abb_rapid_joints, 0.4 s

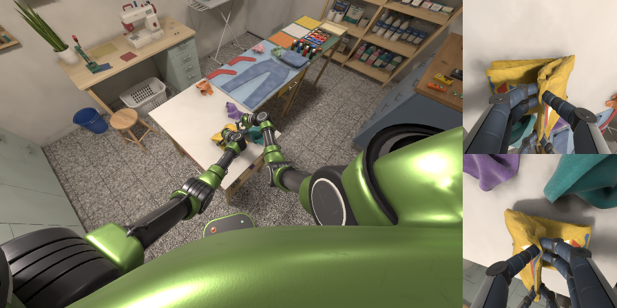R joints 12 20 62 59 -55 110, 675 -221 944, 21 29 -93, -76 -55 -35, 0, tips 0 -8 145, 12 8 145, -12 7 147. L joints -43 29 49 -63 -60 -85, 618 -117 944, 36 3 -93, 85 39 34, 1, tips 0 11 144, 12 -8 146, -12 -6 147. Torso joints 806. Base. Head -14 63. Camera 96 -18 1791, 44 -11 -89, -25 -97 0
T_ROB_R: MoveAbsJ [11.9,20.4,62.5,58.8,-54.6,110.0], vmax, fine, tool0;
T_ROB_R: g_MoveTo 0.0;
T_ROB_R: Set_thumb [0.0,-8.1,144.6];
T_ROB_R: Set_index [11.5,7.6,145.3];
T_ROB_R: Set_middle [-11.5,6.6,147.3];
T_ROB_L: MoveAbsJ [-43.3,28.8,49.2,-62.8,-59.6,-85.2], vmax, fine, tool0;
T_ROB_L: g_MoveTo 1.0;
T_ROB_L: Set_thumb [0.0,10.9,144.1];
T_ROB_L: Set_index [11.5,-8.0,146.2];
T_ROB_L: Set_middle [-11.5,-6.4,146.9];
Set_torso [805.8];
Set_base [0.0,0.0,0.0];
Set_head [-14.4,63.0];

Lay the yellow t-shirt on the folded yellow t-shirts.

T_ROB_R: MoveAbsJ [14.4,16.8,63.8,62.6,-54.8,104.9], vmax, fine, tool0;
T_ROB_R: Set_thumb [0.0,16.9,129.9];
T_ROB_R: Set_index [11.5,-10.1,136.6];
T_ROB_R: Set_middle [-11.5,-16.8,134.6];
T_ROB_L: MoveAbsJ [-46.7,28.9,44.8,-67.2,-61.2,-78.1], vmax, fine, tool0;
T_ROB_L: g_MoveTo 0.0;
T_ROB_L: Set_thumb [0.0,-13.5,130.6];
T_ROB_L: Set_index [11.5,11.7,136.2];
T_ROB_L: Set_middle [-11.5,15.8,134.6];
Set_base [0.0,0.2,0.0];
